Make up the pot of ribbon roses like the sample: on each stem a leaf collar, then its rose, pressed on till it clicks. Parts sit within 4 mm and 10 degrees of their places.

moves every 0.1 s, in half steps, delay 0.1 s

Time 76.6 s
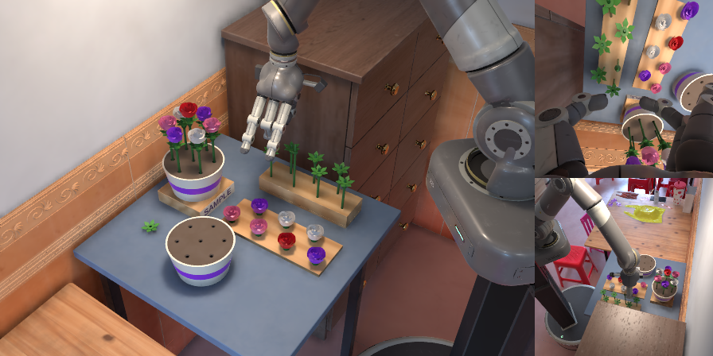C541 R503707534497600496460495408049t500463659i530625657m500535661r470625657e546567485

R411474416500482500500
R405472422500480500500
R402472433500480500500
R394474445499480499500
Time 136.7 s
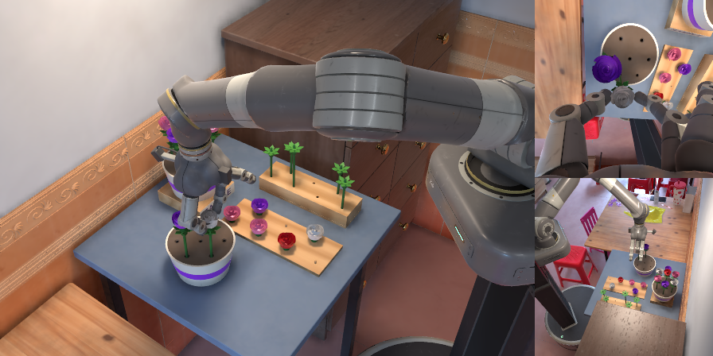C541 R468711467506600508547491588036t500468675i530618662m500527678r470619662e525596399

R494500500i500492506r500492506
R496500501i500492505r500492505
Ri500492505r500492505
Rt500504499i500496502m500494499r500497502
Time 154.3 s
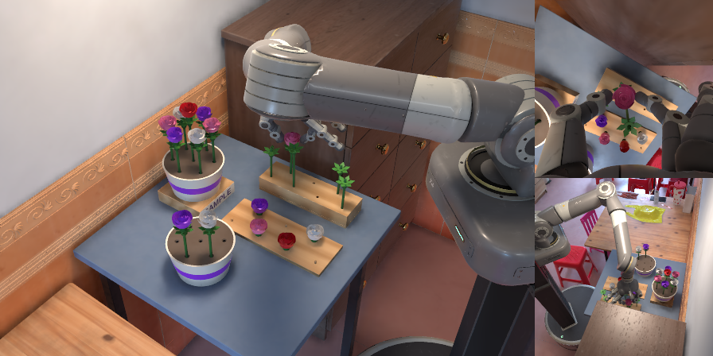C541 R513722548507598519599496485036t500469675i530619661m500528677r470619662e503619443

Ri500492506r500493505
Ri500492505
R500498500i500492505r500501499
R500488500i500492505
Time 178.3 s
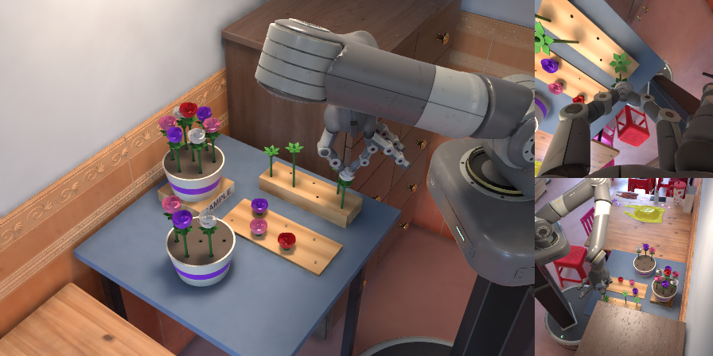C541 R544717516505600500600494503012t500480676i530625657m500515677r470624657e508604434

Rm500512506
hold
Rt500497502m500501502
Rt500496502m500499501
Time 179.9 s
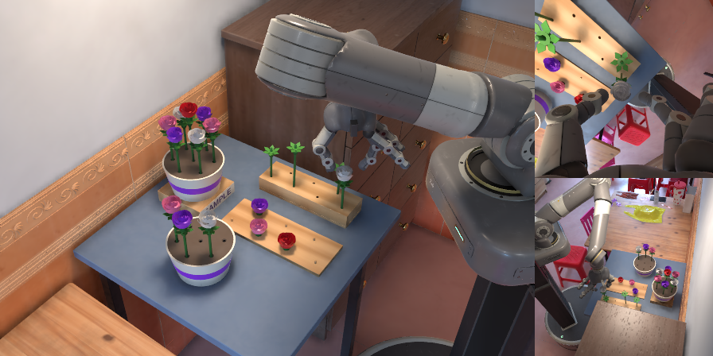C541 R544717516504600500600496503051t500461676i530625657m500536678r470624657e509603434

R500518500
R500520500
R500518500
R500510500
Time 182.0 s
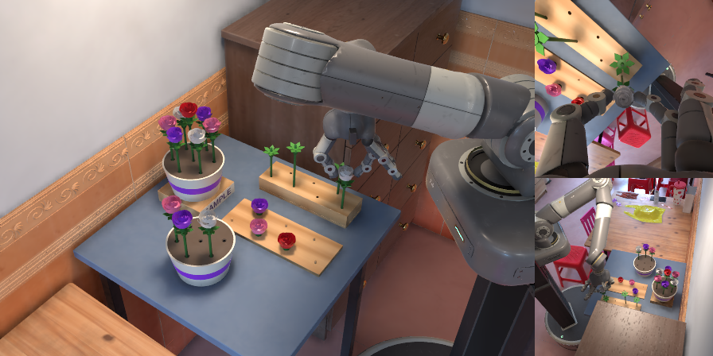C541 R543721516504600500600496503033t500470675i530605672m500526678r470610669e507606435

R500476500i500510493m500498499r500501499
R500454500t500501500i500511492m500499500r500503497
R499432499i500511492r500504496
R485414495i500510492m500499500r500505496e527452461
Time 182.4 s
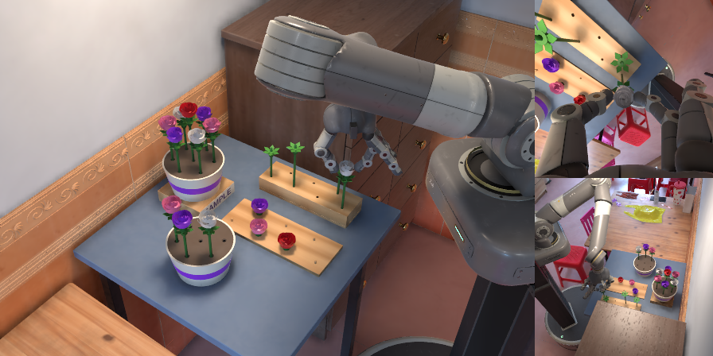C541 R543716516504600500600496503033t500470676i530609670m500527678r470609669e509602434

R466408490i500509493m500499500r500505496
R433430481t500501500i500507494r500505497
R403460472t500499500i500507494r500505497
R389482469i500506495m500500499r500504498
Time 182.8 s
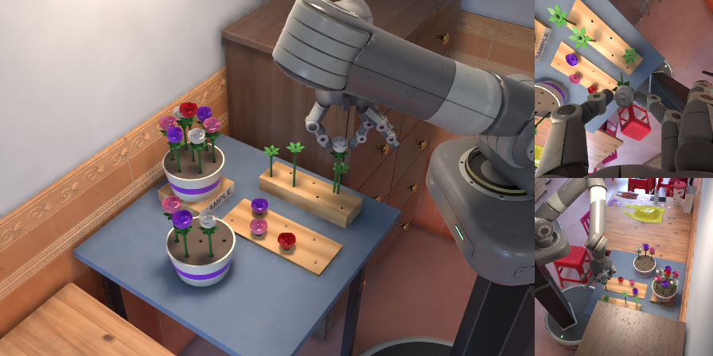C541 R535698513504600500600496503034t500470676i530616665m500527678r470616664e515593423

R386494469i500506495r500502498
R385498468t500501500m500499500r500502498
R387496466t500503500i500504496m500497500r500503497e498530469
R387496466t500506499i500501499m500493499r500503498
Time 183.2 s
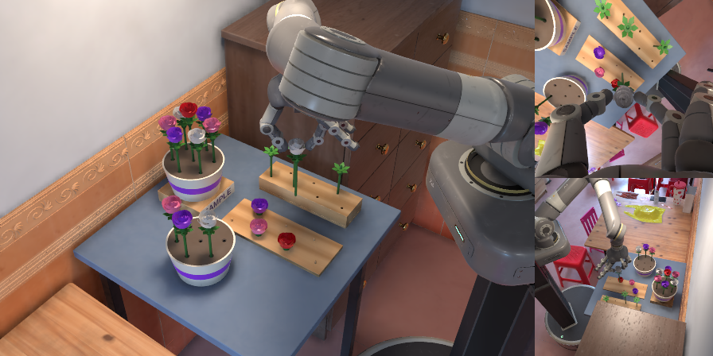C541 R510695506505600500600495503035t500469676i530619662m500527678r470617664e517598412

R385498468t500505499i500498502r500499500
R386498469t500503499i500498501m500495499r500498501
R388496468m500497499r500497502
R388496468t500502500r500495503
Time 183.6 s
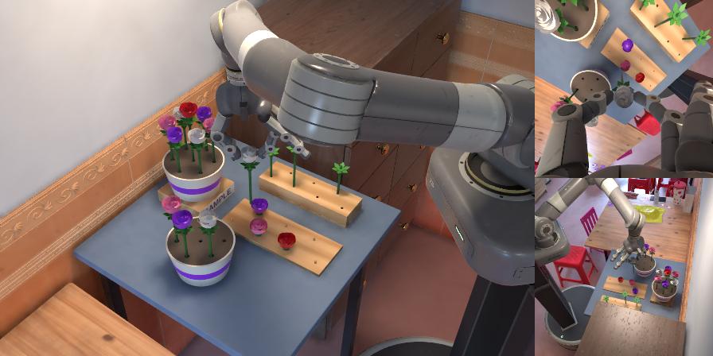C541 R485694499505600500600495503032t500471676i530616664m500526678r470616664e515604408

R394498471t500501500i500498501m500498500r500498502e486532508
R409498475i500499500r500501499
R426498479i500502499m500499500r500503497
R450496487t500501500i500504497r500504497
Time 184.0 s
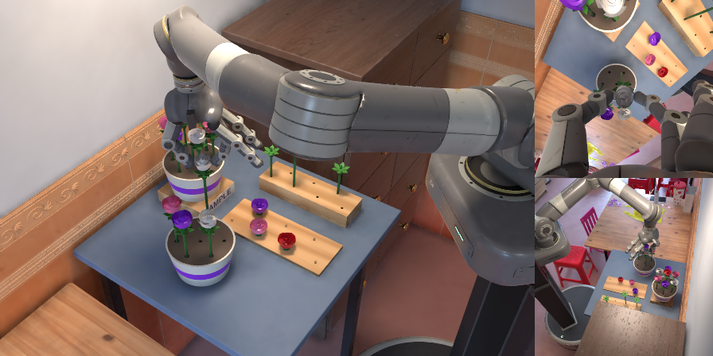C541 R462694491506600500600494503033t500471676i530614665m500527678r470614666e512611410

R469498493i500504497r500504497
R487500498i500503498r500504498
Ri500503498r500502498
Rr500502498
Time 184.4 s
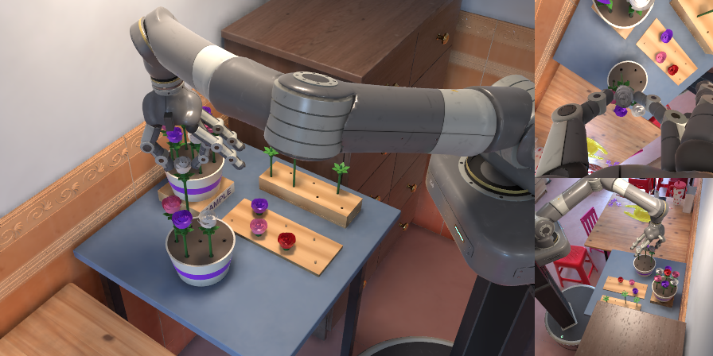C541 R454693489505600500600495503033t500470676i530619662m500527678r470619662e511612412

Ri500501499
R499500501
R499506501
R501516501499500499500i500501499r500501500
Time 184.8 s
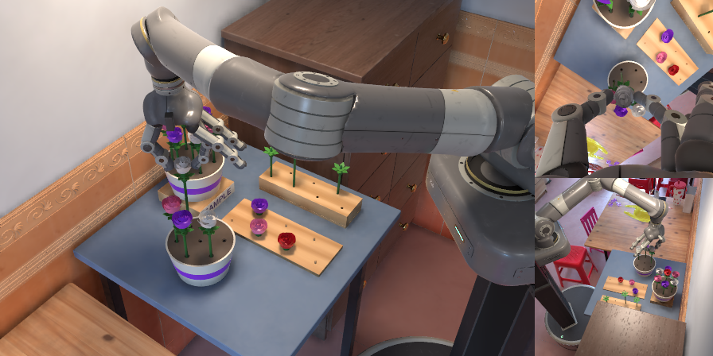C541 R454693489504600500600496503033t500470676i530620661m500527678r470620660e511612412

R500528503
R498536504499500499500
R499532501499500499500r500501499
R501526499
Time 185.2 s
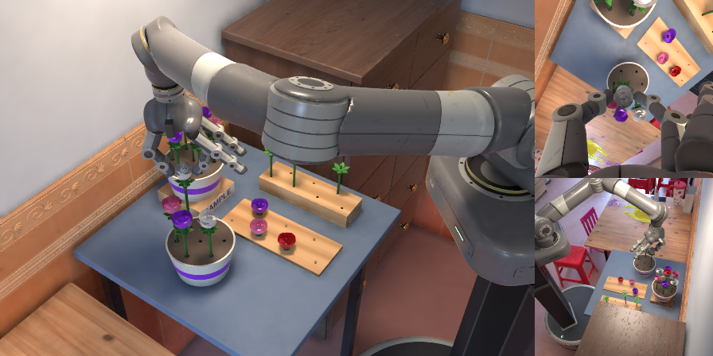C541 R454699490505600499600495503033t500470676i530621660m500527678r470622660e510615413

R501518499
R500514500
hold
hold
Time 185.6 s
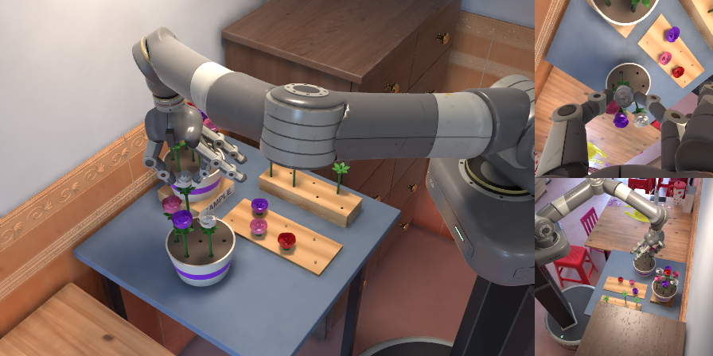C541 R454704490506600499600494503033t500470676i530621660m500527678r470621661e509618413

hold
hold
hold
R500508500499500499500
R500516500
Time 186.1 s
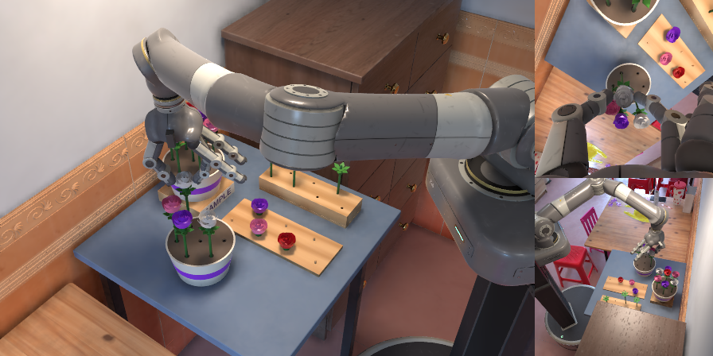C541 R454704490506600499600494503033t500470676i530621660m500527678r470621661e509618413

R501524501500500497500
R500526500
R500522500e497520497
R501516499
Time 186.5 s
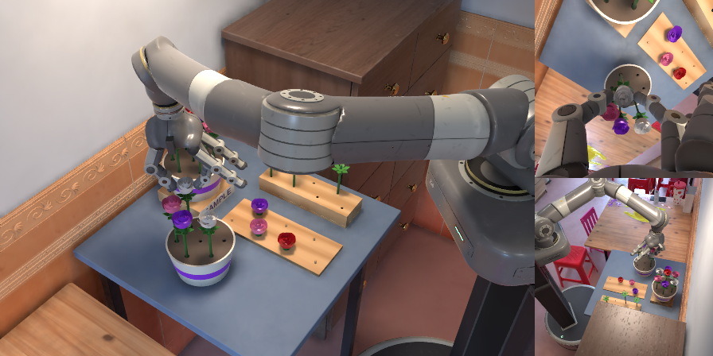C541 R454709490507600498600493503033t500470676i530621660m500527678r470621661e508621414

R501508499
R500502500t500501500m500499500r500502498
Rt500501500m500499500r500501499
Rt500499500m500501500r500501500
Rt500497500m500502500r500501499
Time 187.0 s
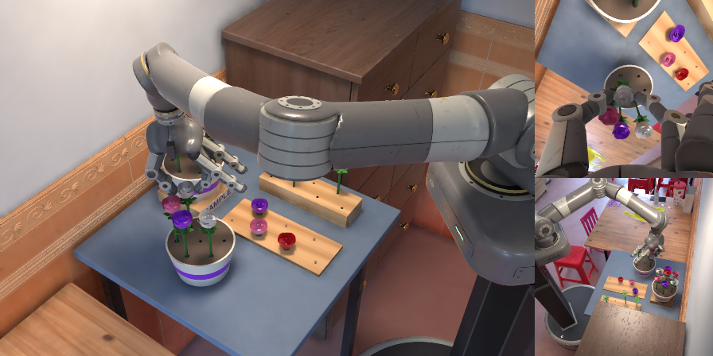C541 R454711490507600498600493503034t500470676i530621660m500527678r470620661e508623414

Rt500496500m500504500
Rt500495500m500505500
Rt500493500i500502499m500507500r500502498
Rt500495500i500502498r500503497
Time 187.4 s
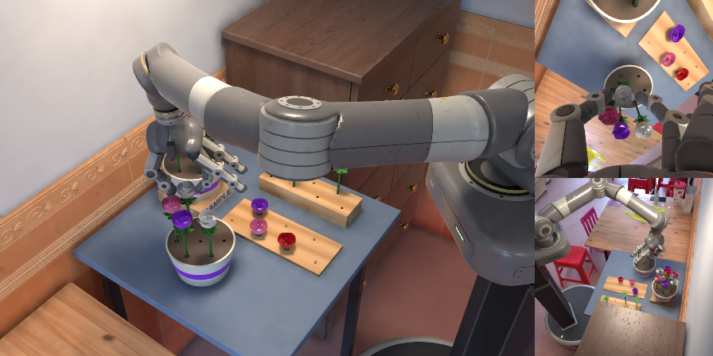C541 R454711490507600498600493503041t500467676i530621660m500531679r470621661e508623414

Ri500502498r500503497
Rr500503498
Ri500502499
hold
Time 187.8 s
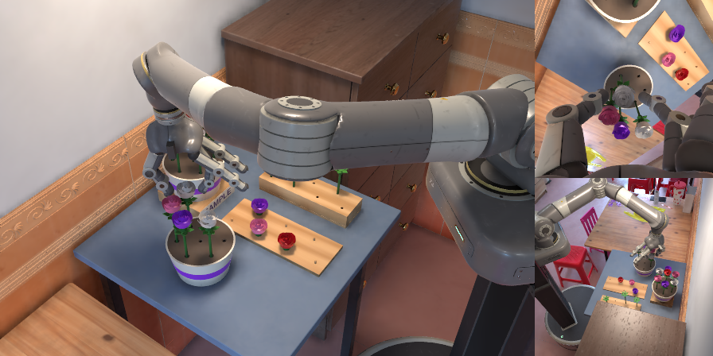C541 R454711490507600498600493503051t500462676i530624658m500536679r470625657e508623414

hold
R500488500
R500474500
R503452500
R513438505
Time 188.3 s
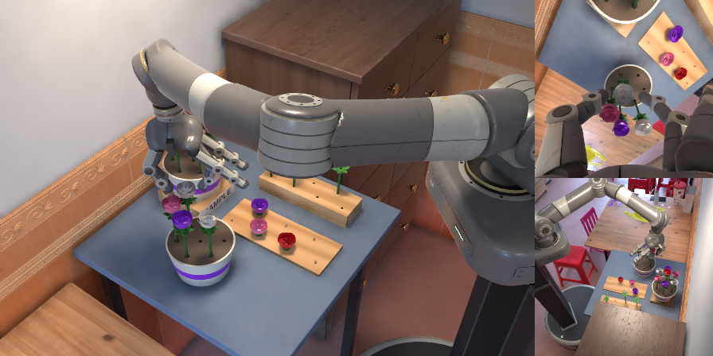C541 R454708490507600498600493503051t500462676i530625657m500536679r470625657e508621414

R546460514501500501500
R583496524e514482476
R599530528501500501500
R602552531
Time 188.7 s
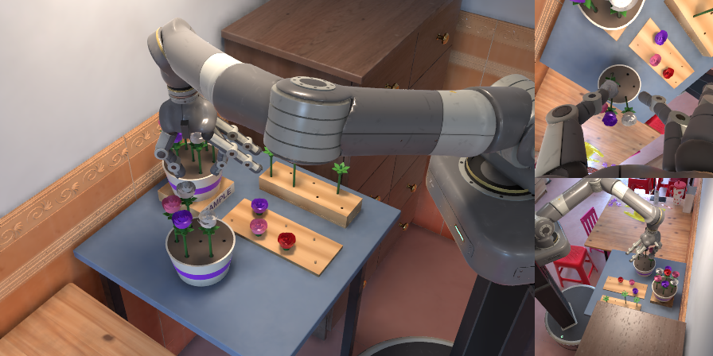C541 R464700493506600499600494503051t500462676i530625657m500536679r470625657e511614411

R592570529501500501500
R581582526
R567594519e487550504
R549600515e486562505
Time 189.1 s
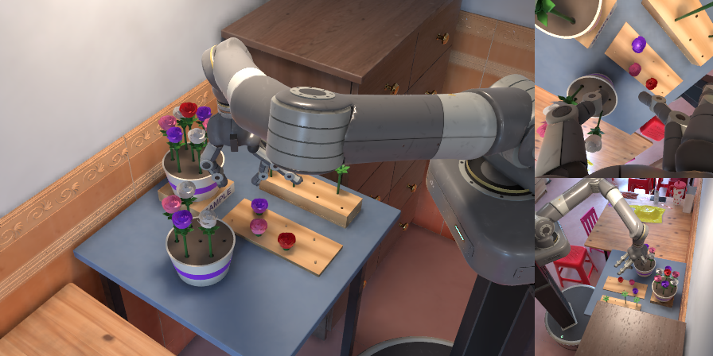C541 R485715499504600499600496503051t500462676i530625657m500536679r470625657e511617410

R529592508e487562509
R515576505e491552505
R507554502501500501500
R503532500
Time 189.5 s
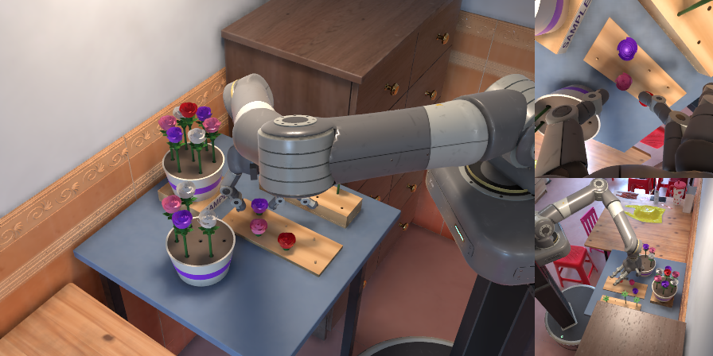C541 R492735502505600500600495503051t500462676i530625657m500536679r470625657e508630412

R501514499
hold
hold
hold
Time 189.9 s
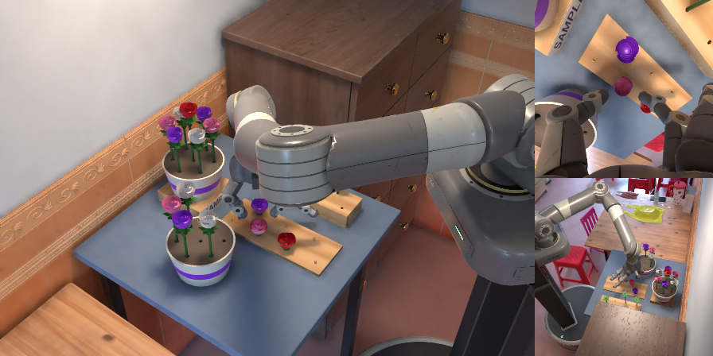C541 R493740501504600500600496503051t500462676i530625657m500536679r470625657e507633412

R500508500
R500520500
R500536500
R500544500
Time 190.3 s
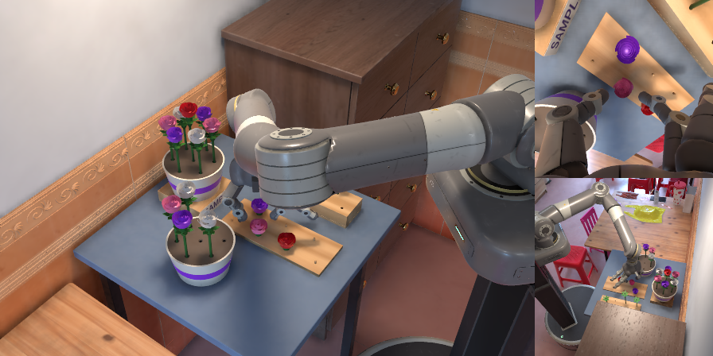C541 R492743501504600500600496503051t500462676i530625657m500536679r470625657e507635412

R501538501
R503526500
hold
R499502499
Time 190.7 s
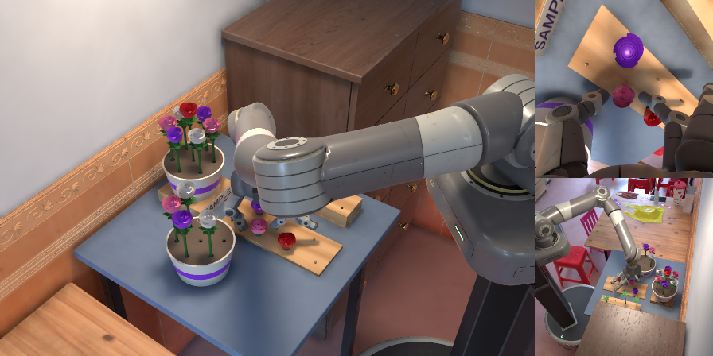C541 R493750501504600500600496503051t500462676i530625657m500536679r470625657e507640413

hold
Rt500506500m500494500
hold
Rt500506500m500494500
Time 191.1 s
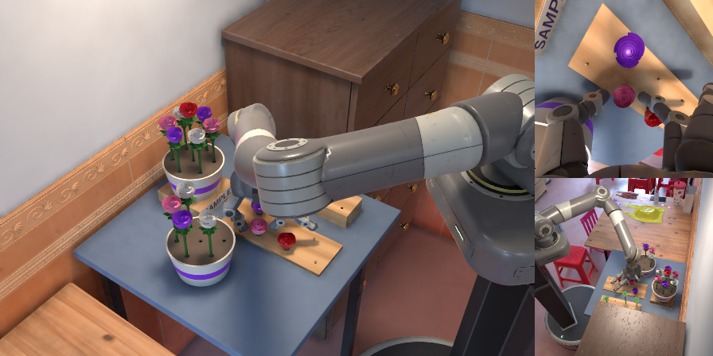C541 R493750501504600500600496503046t500464676i530625657m500533679r470625657e507640413

Rt500503499m500496499
Rt500506499i500497503m500491498r500497502
Rt500508498i500493506m500487497r500493506
Rt500508498i500493506m500488497r500493506
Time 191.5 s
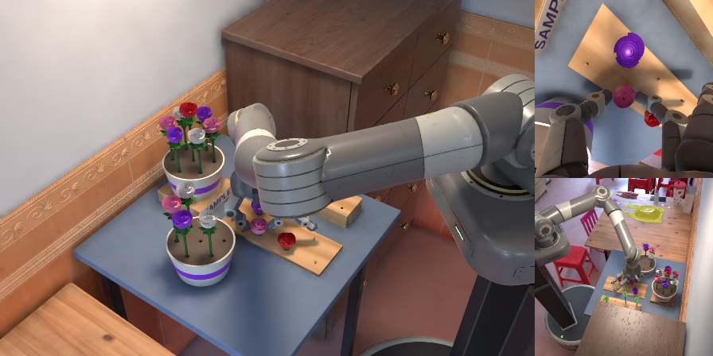C541 R493750501504600500600496503037t500468676i530623658m500528678r470622659e507640413

Rt500508498i500492506r500492506
Rt500506499i500492506m500493498r500492506
Rt500504499i500492506m500495498r500492506
Rt500503499i500493505m500496499r500492505
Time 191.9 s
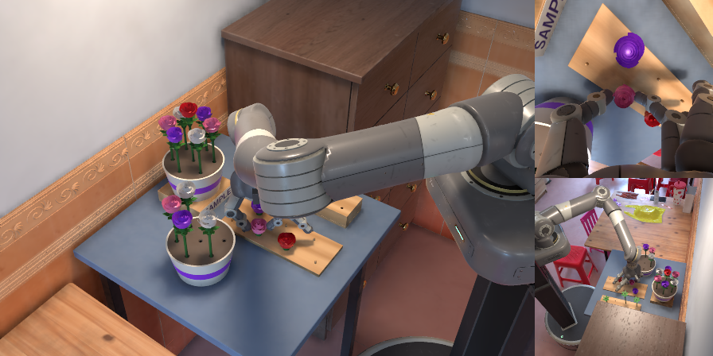C541 R493750501504600500600496503034t500470676i530613666m500527678r470613666e507640413

R500494500t500501500i500498501m500498500r500497502
R500484500i500503498r500502499e499494496
R501464501i500505496m500499500r500506496
R506442503t500501500i500505496r500506495
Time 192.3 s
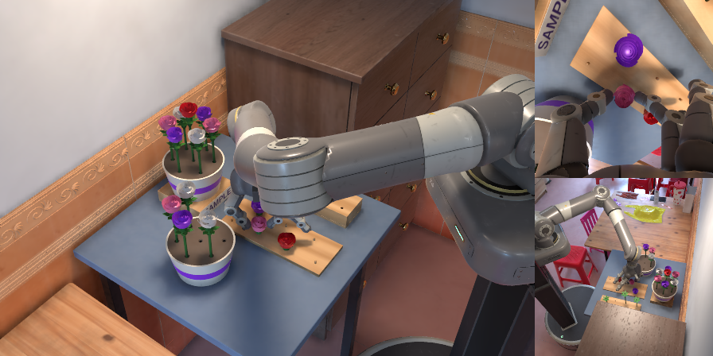C541 R493748501504600500600496503035t500470676i530612668m500528678r470611668e507639413

R522424512i500505496r500506495
R544416524i500505496r500506496e501440513
R568424538t500501500i500504497r500505497e499444520
R585440547i500503497m500499500r500503498
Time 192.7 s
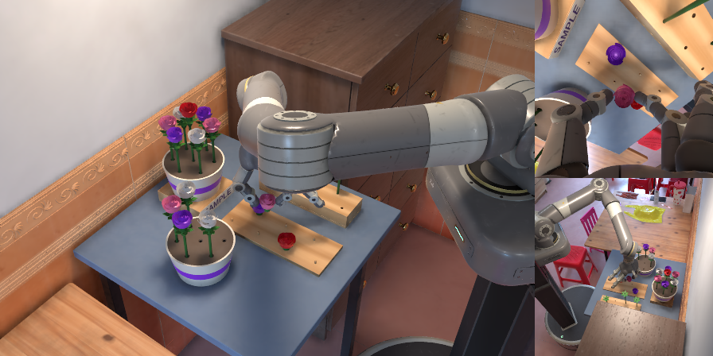C541 R500731505504600500600496503035t500469676i530617663m500528678r470618662e508628413

R594452552i500503498r500503497
R597454554
R597456554i500502499r500502498
R596458553e496464566
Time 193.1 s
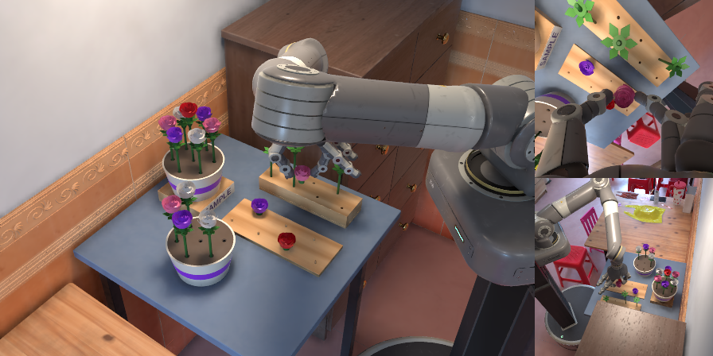C541 R521720517503600500600497503035t500469676i530621660m500528678r470618663e506616424

R587462547i500501499
R572466539i500501499
R554474529
R536484518
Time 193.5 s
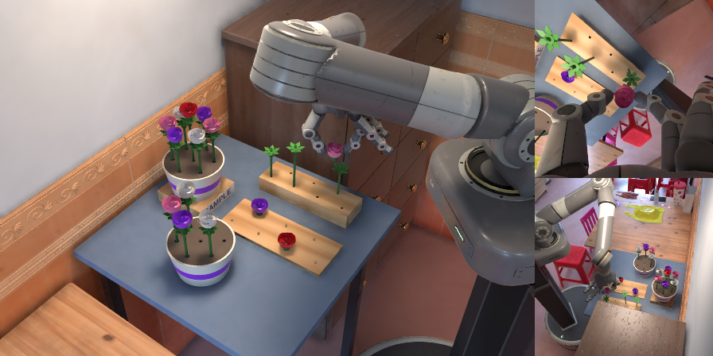C541 R538712527503600500600497503035t500470676i530620661m500528678r470619662e506608438

R518492511
Rr500504496
hold
hold
